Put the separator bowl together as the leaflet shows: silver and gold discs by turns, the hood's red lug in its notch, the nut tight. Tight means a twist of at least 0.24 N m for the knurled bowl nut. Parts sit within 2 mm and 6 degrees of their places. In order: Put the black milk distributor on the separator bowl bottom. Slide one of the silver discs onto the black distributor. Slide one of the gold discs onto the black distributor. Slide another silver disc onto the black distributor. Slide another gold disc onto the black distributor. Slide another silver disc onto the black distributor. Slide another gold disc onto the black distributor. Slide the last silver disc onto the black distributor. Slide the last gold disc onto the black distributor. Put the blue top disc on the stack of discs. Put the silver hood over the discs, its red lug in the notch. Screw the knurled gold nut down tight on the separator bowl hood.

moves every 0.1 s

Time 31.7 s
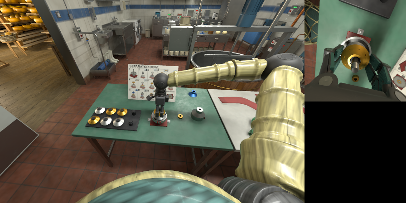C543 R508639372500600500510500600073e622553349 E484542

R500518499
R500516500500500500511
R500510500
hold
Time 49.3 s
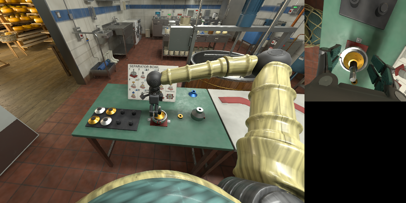C543 R499635372500600500509500600085e614550353 E484542

R453503497e455497524
R451504496e453498523
R450505497e452498521
R450505497e452498518
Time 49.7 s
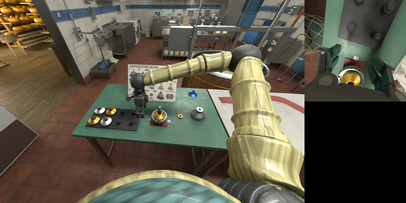C543 R475637371500600500509500600085e593549363 E484542

R450504497e451500516
R450504497e451501514
R450505497e451502512
R450505497e451503510
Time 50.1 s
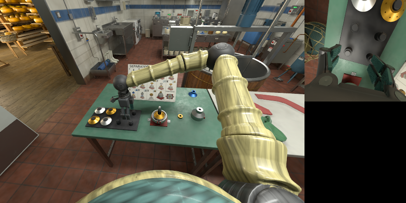C543 R453639370501600500509500600085e570549370 E484542

R450505497e453505508
R451505497
R451505497
R450504497
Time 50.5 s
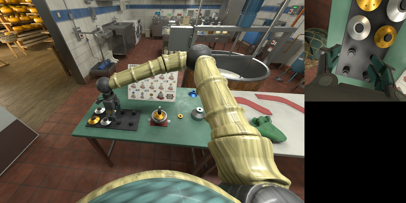C543 R430641369501600500509500600085e548551373 E484542

R452506497
R456507498
R470510499
R486511500
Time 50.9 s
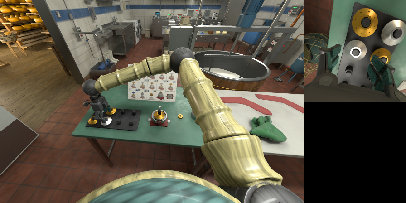C543 R414645368501600500509500600085e530554372 E484542

R496507500
R499502500
hold
hold
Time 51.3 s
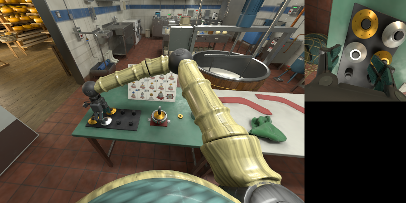C543 R414646368500600500509500600085e528555373 E484542

R501500501
hold
hold
hold
R500507500
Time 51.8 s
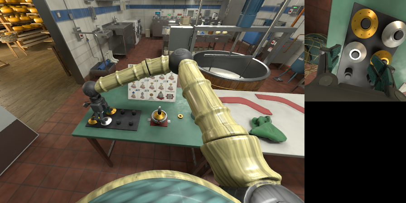C543 R414646368500600500509500600085e529555373 E484542

R499515501
R499520501
R500521500
R500515499e500513502
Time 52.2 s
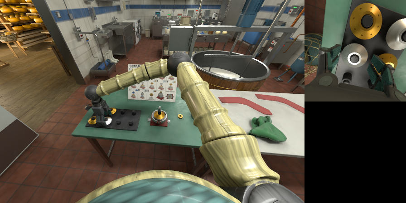C543 R414654369500600500509500600085e527559373 E484542

R500507499500500500484e500507501
hold
hold
R500499500
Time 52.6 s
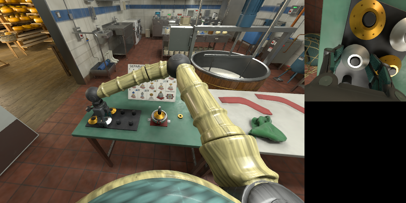C543 R414656369500600500509500600073e527561373 E484542

hold
R500499500500500500493
hold
hold
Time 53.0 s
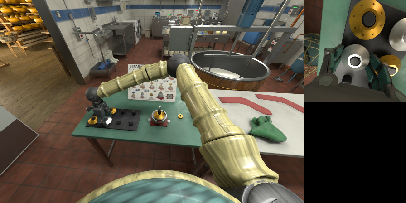C543 R414656369500600500509500600073e527561373 E484542

hold
R500492500
R501484500500500500504
R511479500
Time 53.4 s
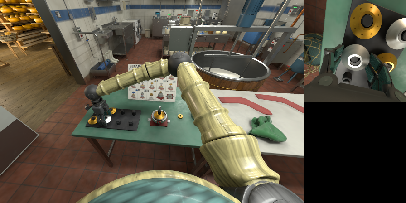C543 R414651369500600500509500600073e528559373 E484542

R524478501
R537480503
R545483503500500500500
R549485502
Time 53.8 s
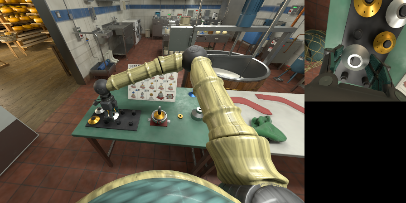C543 R431643369499600501509499600073e544552373 E484542

R549485502e550491497
R548485502e550492495
R549485503e550494493
R550485503e550493490
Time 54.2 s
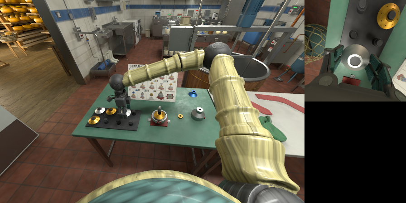C543 R453636370499600501509500600073e566549371 E484542

R549486503e550493488
R549485503e549494486
R549485503e549496484
R549485503
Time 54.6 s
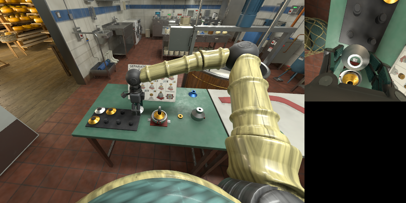C543 R475630371499600500509500600073e589546364 E484542

R549486503
R549486503
R549488503
R549493502e545508475
